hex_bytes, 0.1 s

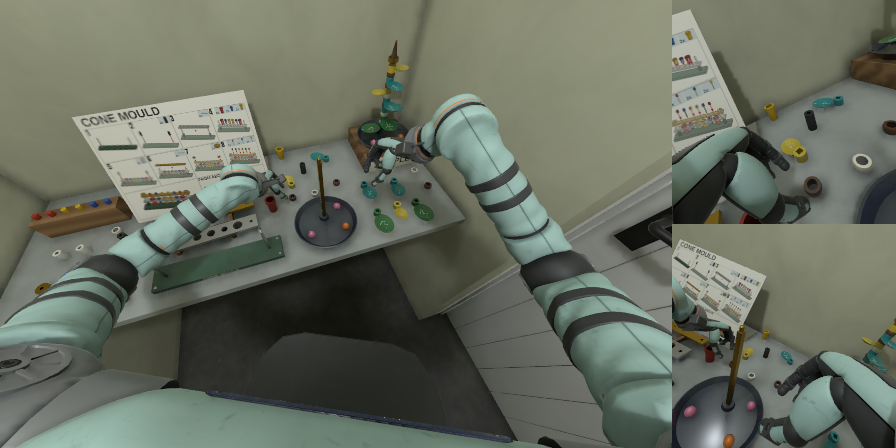R 74 356 370, -40 91 -13, -31 1 95, 19, tips 13 18 105, 13 61 105, 5 37 62. L -169 514 468, 40 91 15, 34 0 -94, 21, tips 12 -16 104, 13 -63 105, 5 -37 62. Base. Camera 573, -1 83 56, 100 1 0

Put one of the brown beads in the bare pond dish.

800800800800800800C3D8008008008008008008008008008127E0868800800800BC5800800800800800800800800800800800800
